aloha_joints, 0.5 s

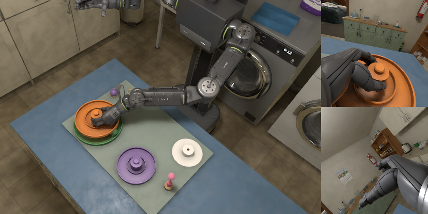R joints 125 52 -104 123 18 -81 171, 578 -190 471, 92 40 0, 39 -90 21, 81, tips 13 -10 103, 18 89 104, 3 90 105, -11 90 102, -24 88 86. L joints 72 13 -79 60 38 -33 104, 728 -39 86, 27 -73 -62, -94 -35 1, 43, tips 14 -9 105, 21 -64 105, 6 -65 105, -9 -36 47, -18 -35 43. Torso joints 665. Base. Camera 1065 539 1076, -47 -34 -81, -68 73 8
[1.250, 0.227, -1.377, 1.045, 0.660, -0.572, 1.818, 0.54, 0.014, -0.009, 0.105, 0.021, -0.064, 0.105, 0.006, -0.065, 0.105, -0.009, -0.036, 0.047, -0.018, -0.035, 0.043, 2.189, 0.912, -1.812, 2.146, 0.318, -1.415, 2.979, 1.00, 0.013, -0.010, 0.103, 0.018, 0.089, 0.104, 0.003, 0.090, 0.105, -0.011, 0.090, 0.102, -0.024, 0.088, 0.086, 0.665, 0.000, 0.000, 0.000]

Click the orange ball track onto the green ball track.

[1.229, 0.194, -1.381, 0.980, 0.656, -0.536, 1.806, 0.34, 0.018, -0.054, 0.088, 0.018, -0.039, 0.098, 0.005, -0.043, 0.097, -0.009, -0.035, 0.047, -0.018, -0.036, 0.043, 2.184, 0.909, -1.814, 2.136, 0.316, -1.407, 2.980, 1.00, 0.013, -0.010, 0.103, 0.018, 0.089, 0.104, 0.003, 0.090, 0.105, -0.011, 0.090, 0.102, -0.024, 0.088, 0.086, 0.665, 0.000, 0.000, 0.000]
